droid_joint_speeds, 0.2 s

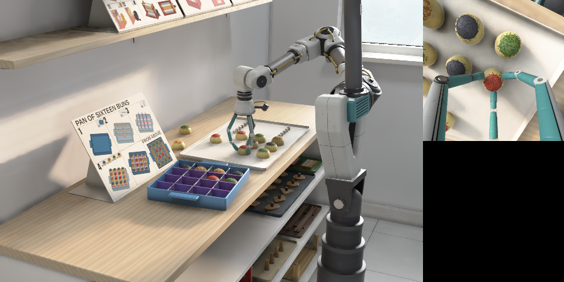R joints 126 48 -125 125 100 -70 -20, 509 -198 29, 0 0 -100, 2 100 0, 43, tips 0 -29 199, 24 14 199, -23 14 199. Torso joints 286. Base. Camera -609 1709 821, 53 -79 -33, -83 -55 0

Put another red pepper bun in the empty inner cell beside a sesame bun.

[0.13, 0.01, 0.11, -0.02, 0.19, -0.14, -0.05, 0.84, 0.000, 0.000, 0.000, 0.000, 0.000, 0.000, 0.000, 0.000, 0.000, 0.000, 0.000, 0.000, 0.00]
